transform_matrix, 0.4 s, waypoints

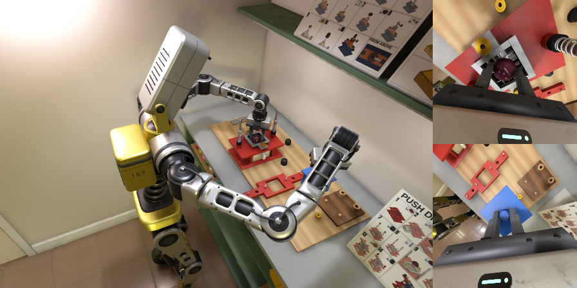R 498 -321 315, 15 27 -95, 86 -50 -1, 21. L 528 115 122, 1 1 -100, 70 -72 0, 47. Base. Camera -76 -742 987, 30 68 -66, 91 -41 0
right matrix: 0.480 0.864 0.153 0.498 0.820 -0.504 0.272 -0.321 0.312 -0.005 -0.950 0.315; gripper: 0.021
left matrix: 0.718 0.696 0.009 0.528 0.696 -0.718 0.006 0.115 0.011 0.002 -1.000 0.122; gripper: 0.047
base: 0.000 0.000 0.000

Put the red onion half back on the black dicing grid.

right matrix: 0.480 0.864 0.153 0.498 0.820 -0.504 0.272 -0.321 0.312 -0.005 -0.950 0.316; gripper: 0.011
left matrix: 0.719 0.695 0.006 0.527 0.695 -0.719 -0.002 0.115 0.003 0.006 -1.000 0.122; gripper: 0.054
